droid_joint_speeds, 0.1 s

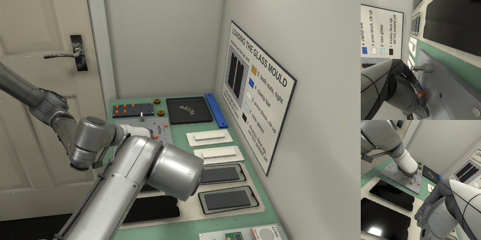R joints 54 44 -52 102 85 -56 -23, 639 -59 92, 2 12 -99, 17 98 12, 0, tips 22 47 87, 19 51 134, 7 47 80, -11 44 72. L joints 25 24 -54 107 -24 -100 28, 582 203 9, 16 70 -70, -98 18 -4, 0, tips 18 -38 122, 19 -63 124, 7 -47 78, -11 -44 69. Torso joints 721. Base. Camera 581 -498 611, 14 80 -58, 99 -15 2

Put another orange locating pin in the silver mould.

[0.00, 0.00, 0.00, 0.00, 0.00, 0.00, 0.00, 1.00, 0.000, 0.000, 0.000, 0.000, 0.000, 0.000, 0.000, 0.000, 0.000, 0.000, 0.000, 0.000, -0.19, 0.03, 0.36, 0.30, 0.29, 0.23, 0.17, 1.00, 0.000, 0.000, 0.000, 0.000, 0.000, 0.000, 0.000, 0.000, 0.000, 0.000, 0.000, -0.013, 0.000, 0.000, 0.000, 0.00]
